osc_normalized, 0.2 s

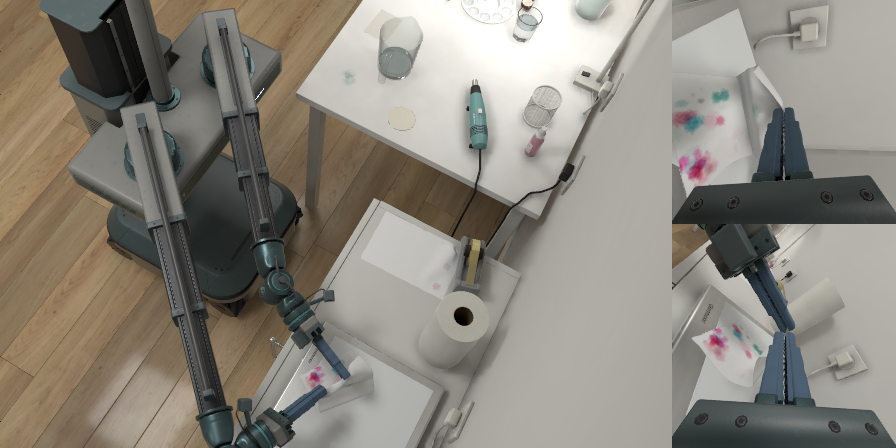R 710 -484 923, 36 92 -13, 66 -15 74, 1. L 736 -423 917, 92 -35 -16, 15 -6 99, 2. Camera 811 -786 2423, -16 40 -90, 87 49 6

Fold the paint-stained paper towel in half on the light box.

[-0.007, -0.004, 0.018, 0.095, 0.188, -0.034, 1.00, 0.000, 0.000, 0.000, 0.000, 0.000, 0.000, 1.00]
